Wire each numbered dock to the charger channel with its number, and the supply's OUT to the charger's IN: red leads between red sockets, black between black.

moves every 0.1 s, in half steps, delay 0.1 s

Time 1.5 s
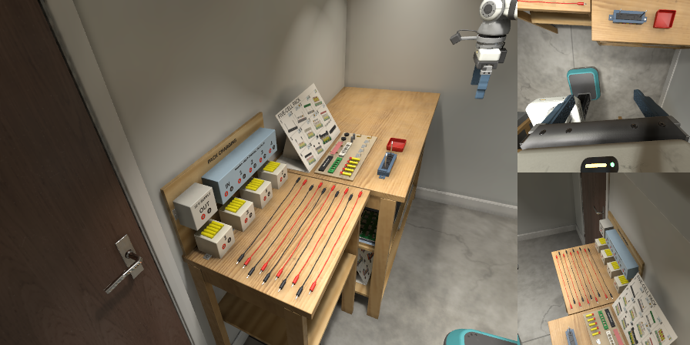C533 R659603488500600500541500591110e688545400

hold
B502500501
B508500504
B515500508
B523500514
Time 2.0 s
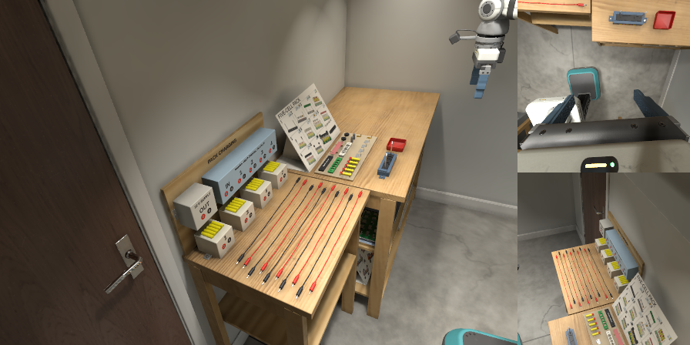C533 R656602489500600500541500591110e685545401

B530501520
B537501525
B542501529
R498500499 B547501532
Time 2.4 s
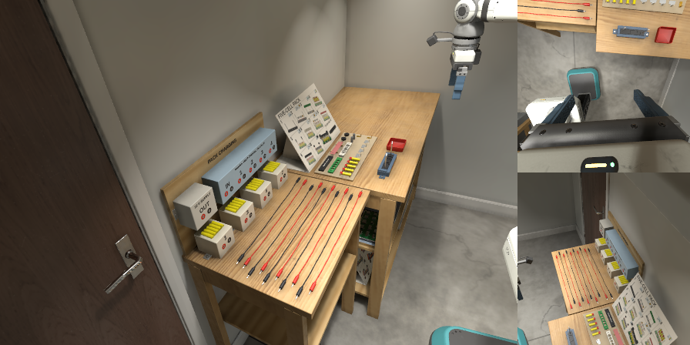C533 R640602492500600500538500593110e675545404

B551502536
B554502538
B554503538
B554503539
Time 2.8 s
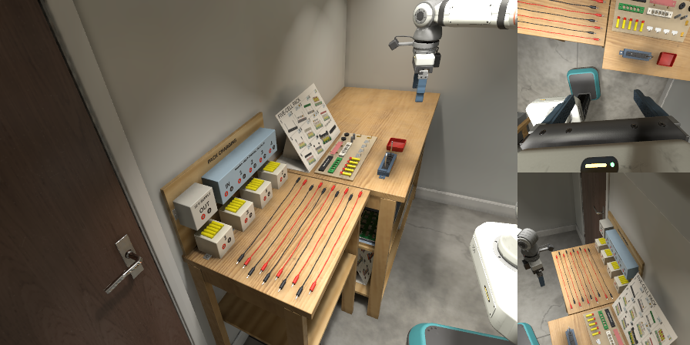C533 R608603495500600500530500595110e648545411

B553504537
R498500499 B550504534
B546504530
B541505524
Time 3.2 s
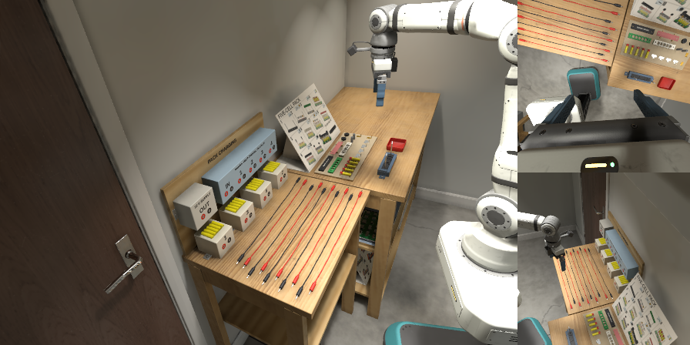C533 R579603495500600500521500598110e626546415

B535505518
R502500501 B528505510
B521506502
B514506496
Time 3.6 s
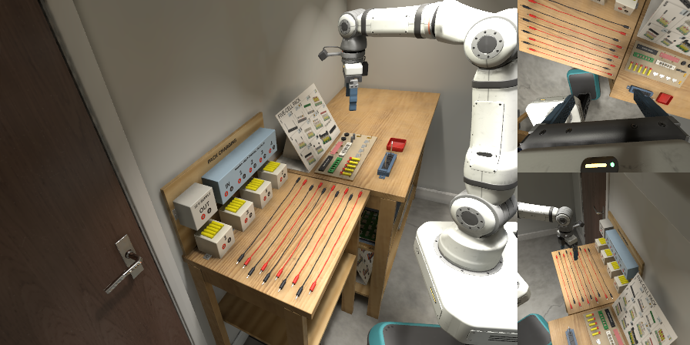C533 R562603494500600500516500599110e615546416

hold
hold
hold
hold
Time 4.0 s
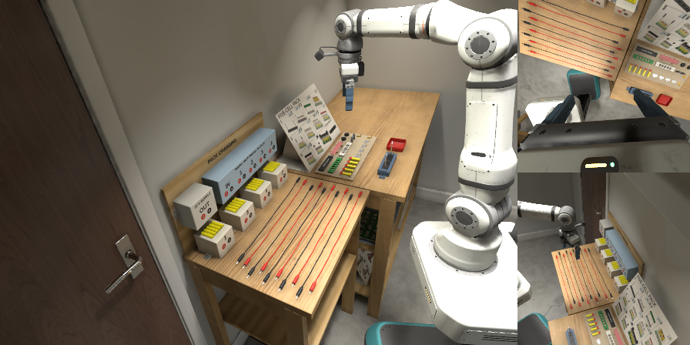C533 R561603494500600500516500599110e612546417

R498500499
hold
hold
R500502500 B500500500
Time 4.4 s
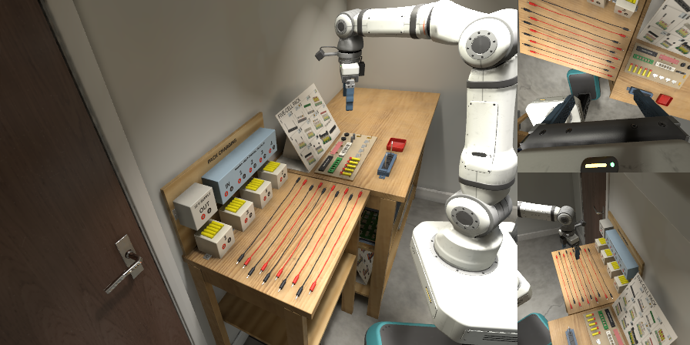C533 R561603494500600500516500599110e612546416

R500512500e500512500
R502524501e500526500
R500536500e500538500
R497548501e500542500
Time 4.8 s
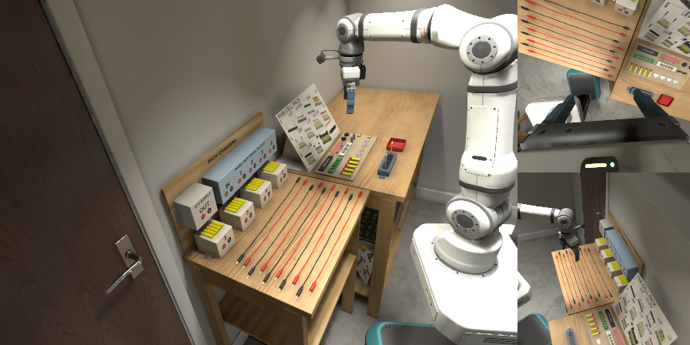C533 R561607494500600500516500599110e612550416

R500554500e500544500
R500548500e500544500
R500546500e500544500
R500544500e500544500
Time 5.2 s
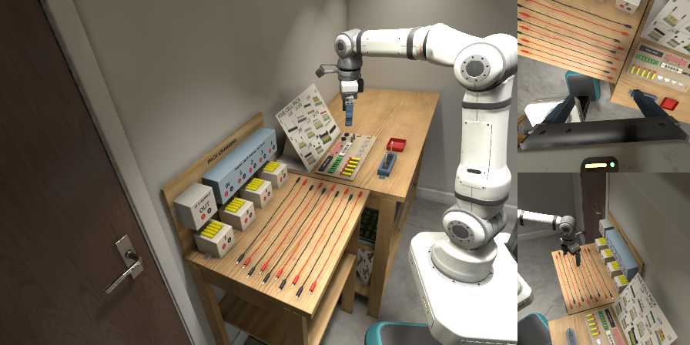C533 R561618494500600500516500599110e612559417

R500544500e500544500
R500542500e500544500
R500542500e500544500
R500542500e500544500
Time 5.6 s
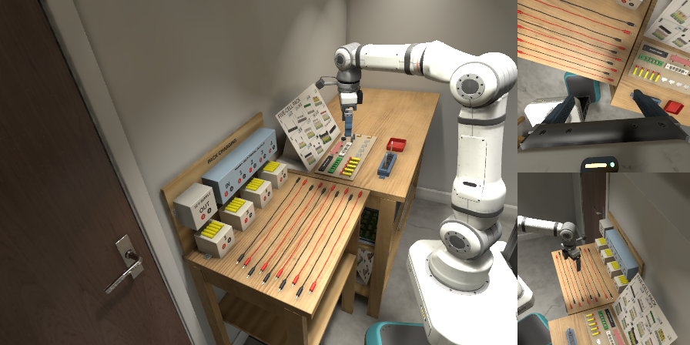C533 R561627494500600500516500599110e612568417

R500542500e500544500
R500542500e500544500
R500542500e500544500
R501544498e500544500
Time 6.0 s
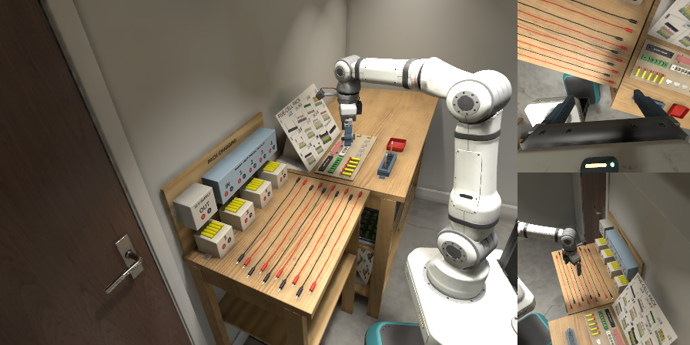C533 R561636494500600500516500599110e612578417

R501538498e500544500
R500528500e500542500
R500514500e500526500
hold
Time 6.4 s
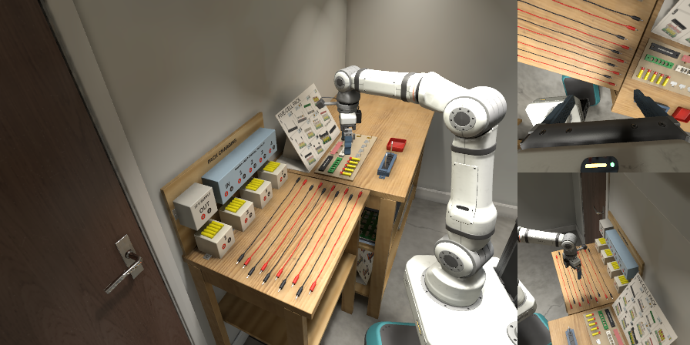C533 R561643494500600500516500599110e612586416

hold
hold
hold
R499502502500500500460
R497504503500504500460
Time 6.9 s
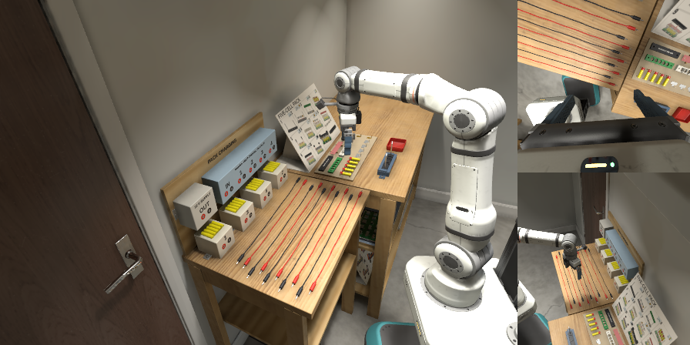C533 R561643494500600500516500599110e612586417

R491508508502510501460
R484516511501518503460
R477522518503524505460
R469528524503532505460
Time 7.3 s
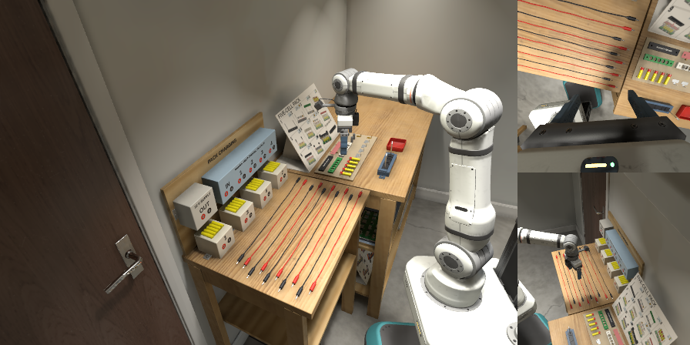C533 R558646497498600501527499596080e610586419

R466532527505536504460
R463534528505538504460
R465532529504538506460
R465532529504538506468
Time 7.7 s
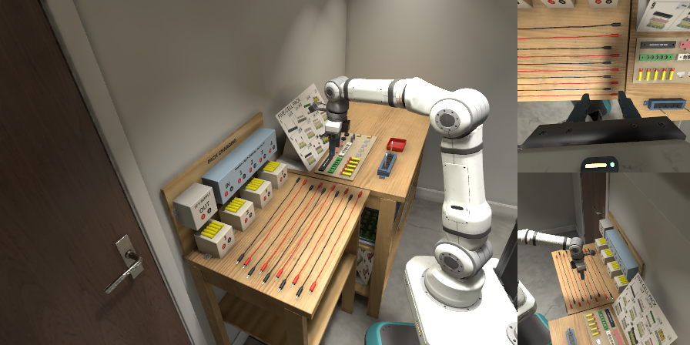C533 R551651501497600504549498587048e607587422

R463534528504538506500
R464534526504538506500
R466532527506538506500
R465532529506538506500
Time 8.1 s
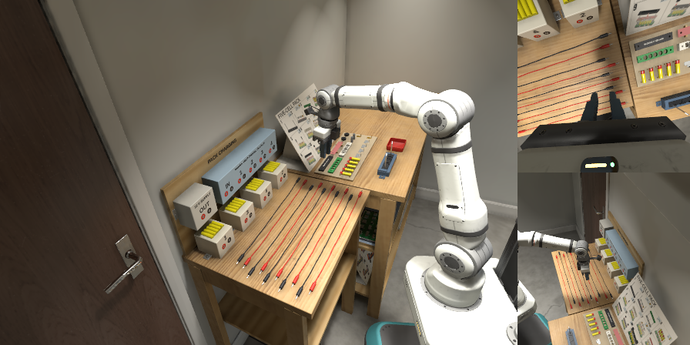C533 R543659508494599510574498567021e602590428

R465532529504538506500
R465534529504538506500
R466534527504538506500
R465532529504538506500
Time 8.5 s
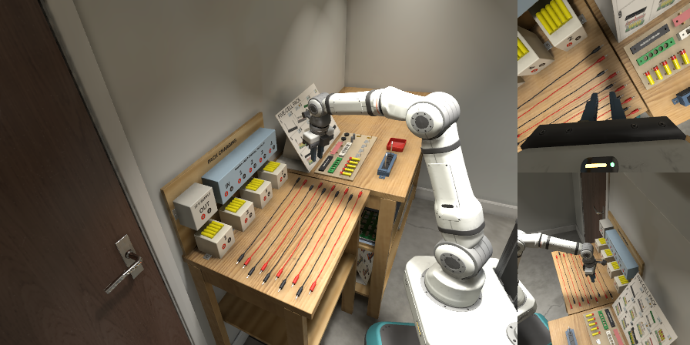C533 R536666514494599514590499544021e596593434

R465532529504538506500
R465534529504538506500
R466532527504538506500
R465532529504538506500
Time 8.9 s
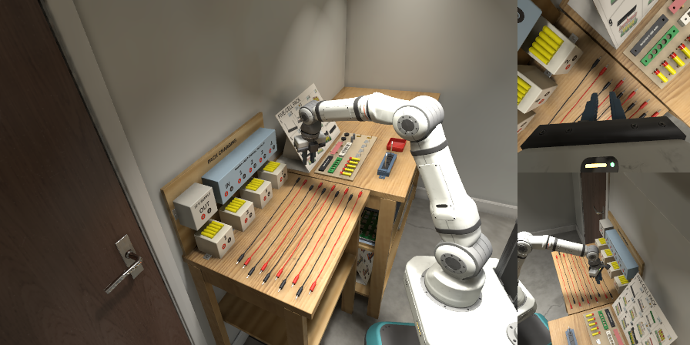C533 R529672519495598518598501521021e592595438

R466532527504538506500
R468534527506538506500
R470536526504538506500
R477540526504536506500
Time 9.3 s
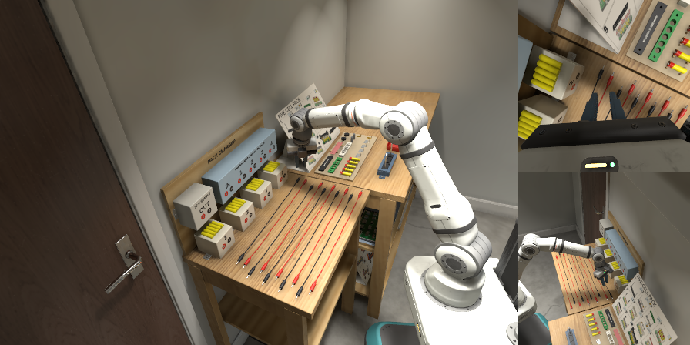C533 R522680526497597523599505490021e583602445

R483546526504538506500
R490550524504538506500
R493554523504536506500
R496552520505532504500
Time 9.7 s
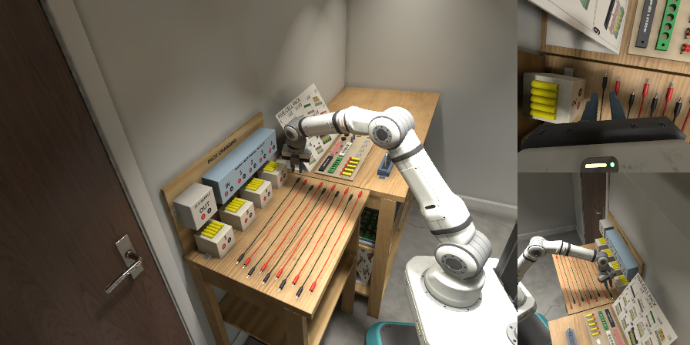C533 R519691531500596526593509464021e578607449

R497546516503526503500
R498532512503518503500
R499520510501512503500
R501508504
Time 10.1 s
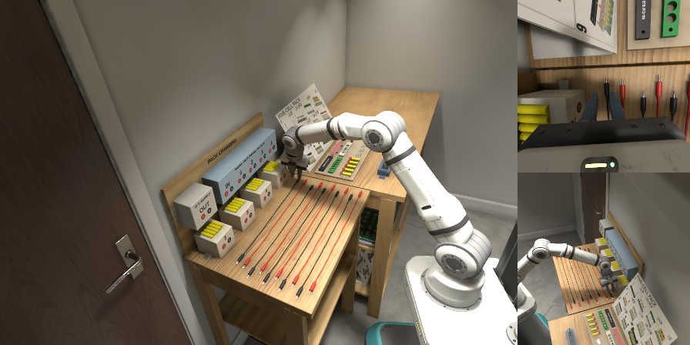C533 R518698534502596528586512451021e576610452

R502504501500502500500
hold
R500498500
hold
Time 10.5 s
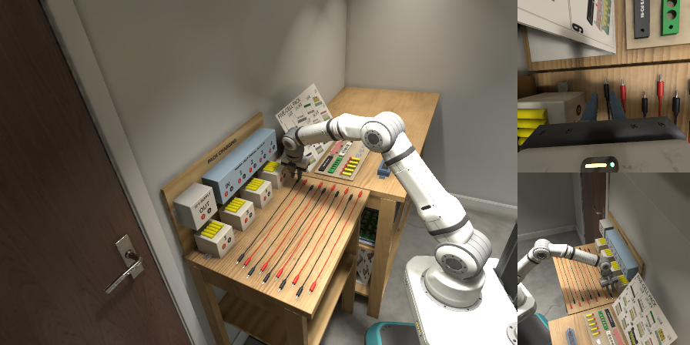C533 R519699534503596528586512450021e575611453

hold
hold
R502502501500498500500
R504506499500496500500
R506508500500496500500
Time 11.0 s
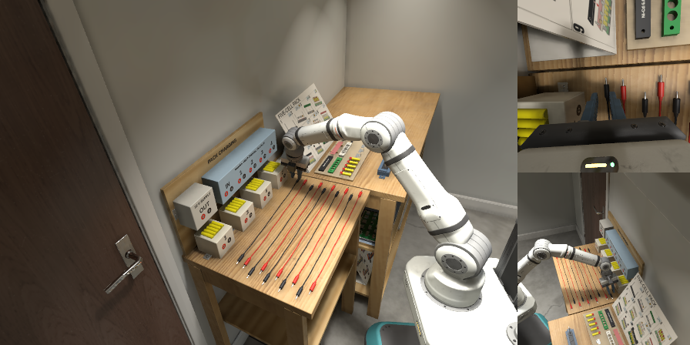C533 R519699534502596528587512451021e576611453

R508508501500496500500
R506510502500496500500
R503510503
R501510503
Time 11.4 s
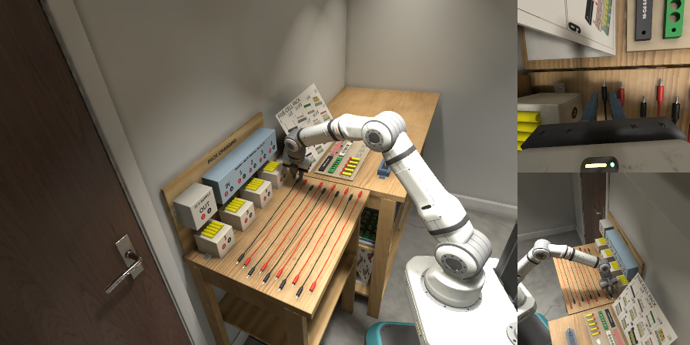C533 R520701534502596528588512453021e576611453

R501510503
R499512502
R499512502
R499512502
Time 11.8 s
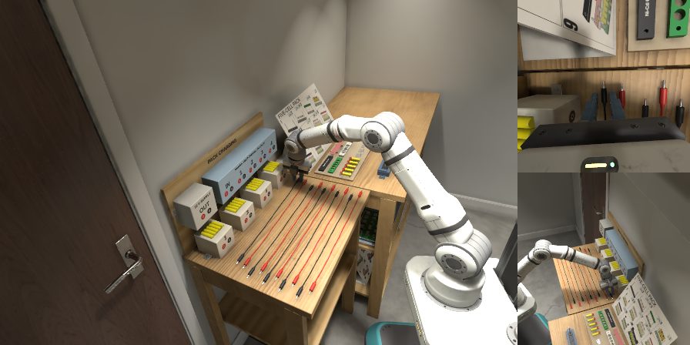C533 R520704535502596528588512453021e576611454

R500500500
hold
hold
hold
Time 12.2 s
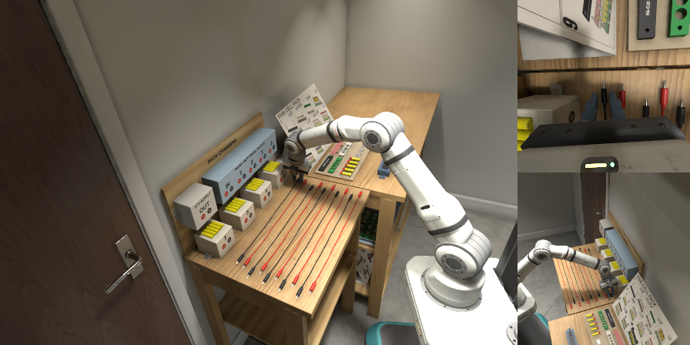C533 R520704535502596528588512453021e576611454

hold
hold
R500500500500500500479
R500502500
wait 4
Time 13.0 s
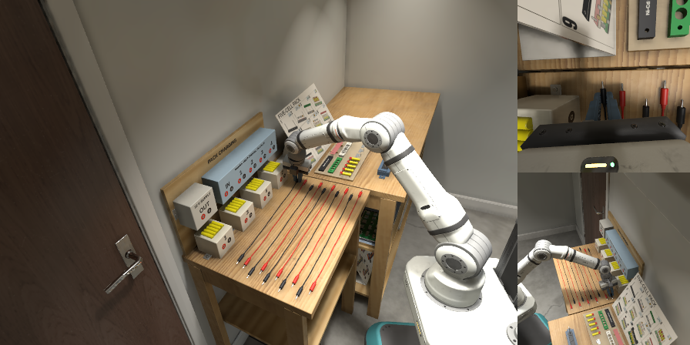C533 R520704535502596528588512453009e576611454

hold
hold
R501496498500498500500
R499488496
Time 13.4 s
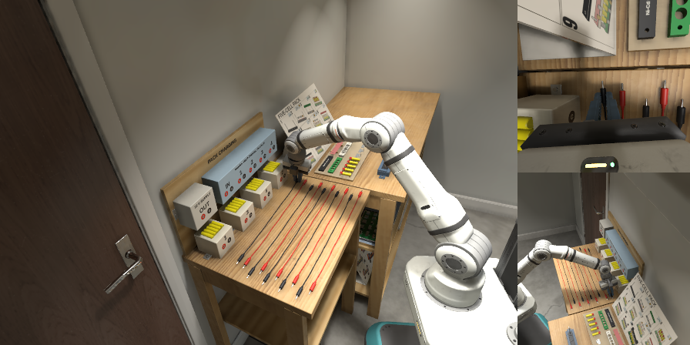C533 R520704535502596528588512454009e576611454

R500474494500492500500
R501464490501486498500
R502458486501476498500
R501452484501470498500
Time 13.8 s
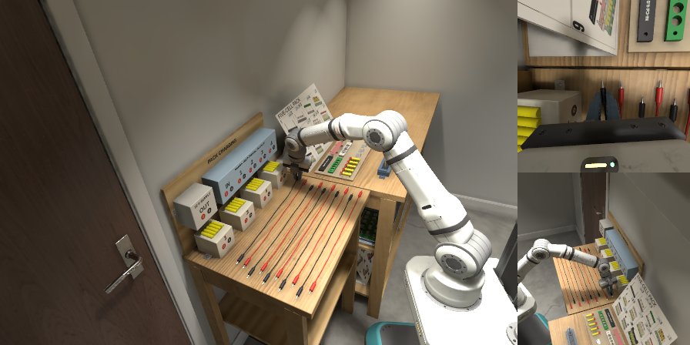C533 R520699534501596528590512459009e577609452

R501450484501466496500
R501448484501464496500
R499450483501462496500
R501450485501462496500
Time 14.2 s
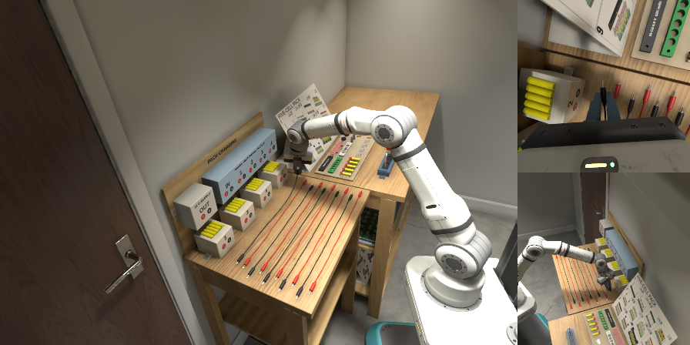C533 R520688530495596529598510485009e582603446

R499454489501462496500
R497456495499462496500
R496456501499462497500
R494458506501462498500
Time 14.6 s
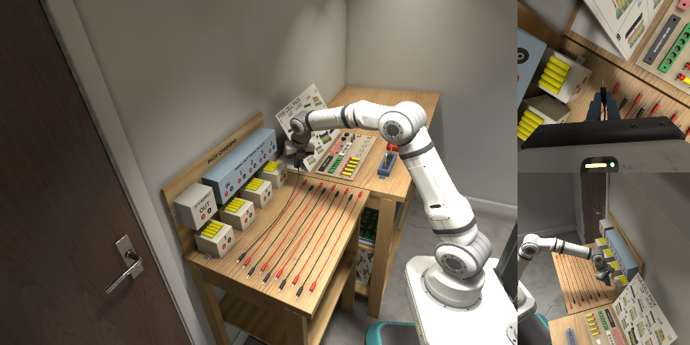C533 R520678528490596527599507513009e585600444

R492460510501462496500
R490460511501462496500
R492462512501462496500
R492462510501462496500
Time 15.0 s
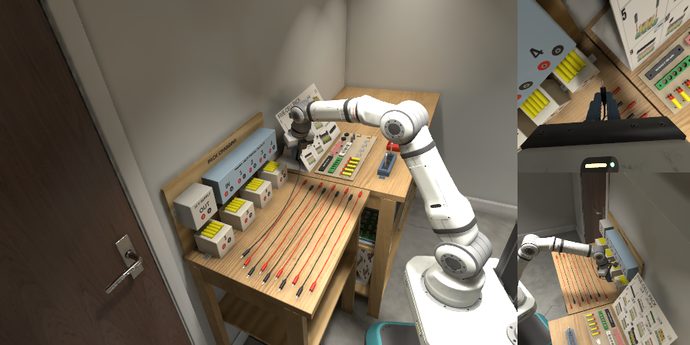C533 R518670529485596525593505536009e586601444

R492462510501460498500
R490464511501460498500
R487470513501462496500
R482480515501464496500
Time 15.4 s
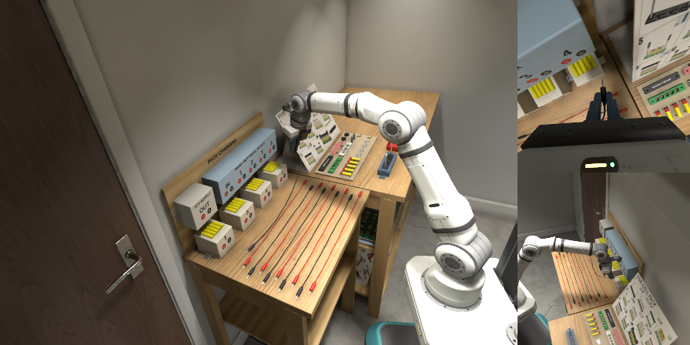C533 R516662532480596520577503564009e585603448

R473496518501464496500
R468506521501466498500
R464514520501472498500
R469516517501480498500
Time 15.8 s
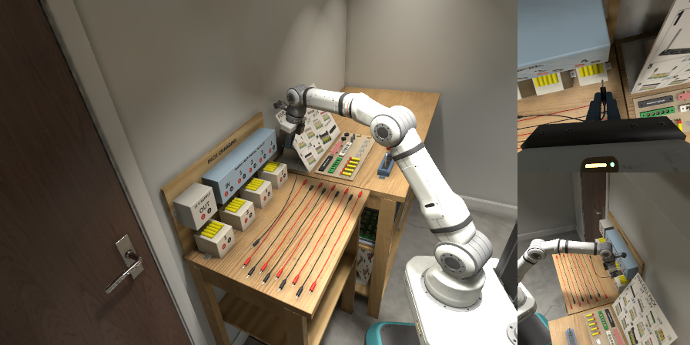C533 R510661536478596515559501581009e580610455

R477514513500488500500
R485508508
R494502504502498501500
R497500501
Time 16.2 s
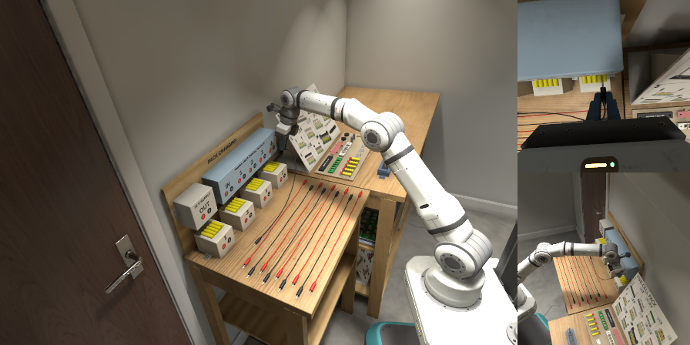C533 R506664538478597513552500585009e577614458

hold
hold
hold
hold
R495500503
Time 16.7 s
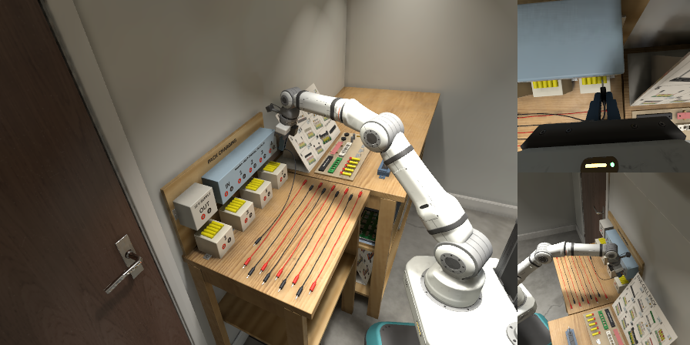C533 R506664538478596514552500586009e577613458

R490500505
R485500506
R487498506
R490498505
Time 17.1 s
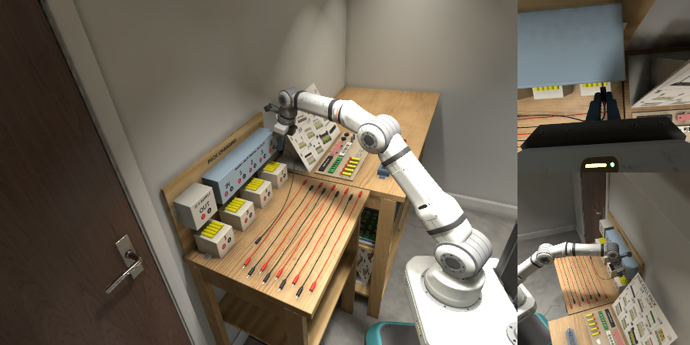C533 R504664539478597514552500585009e575616459

R492500504
hold
hold
R495500503
hold
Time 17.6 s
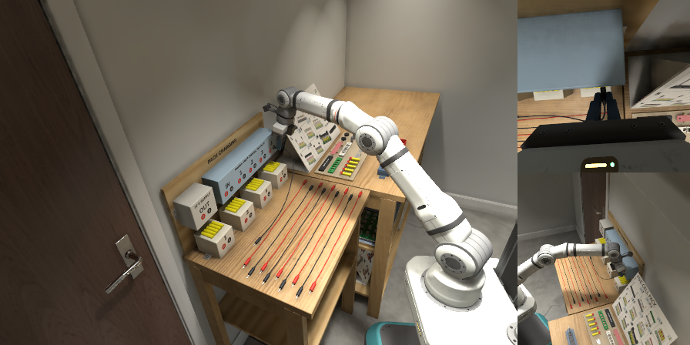C533 R503663540478597514552500586009e574617460

R495500503
R490500505
R484500510
R482500511
R477500513
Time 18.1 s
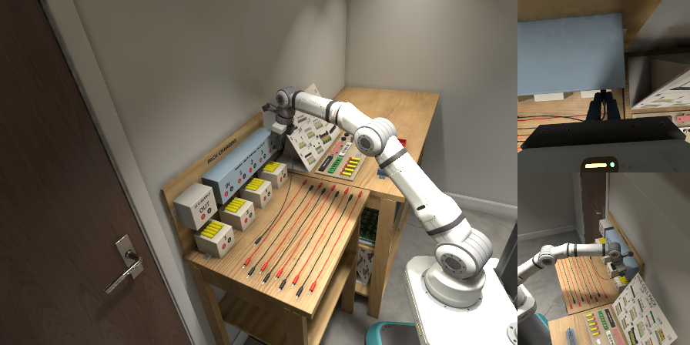C533 R502663540479597513552500586009e573619461

R477502513
R479502512
hold
R484502510503500505500
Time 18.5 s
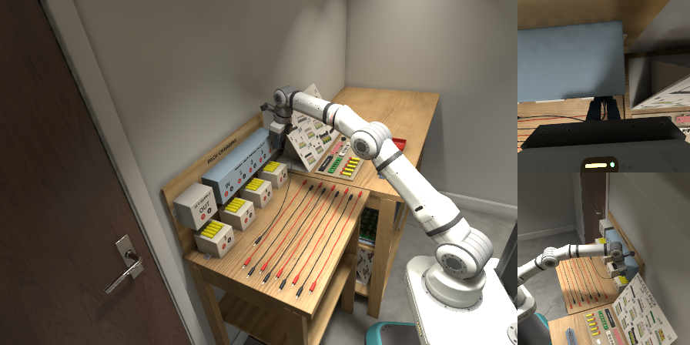C533 R501663541480597512552500585009e570623464

R490502505
R497502501
R500502500
hold
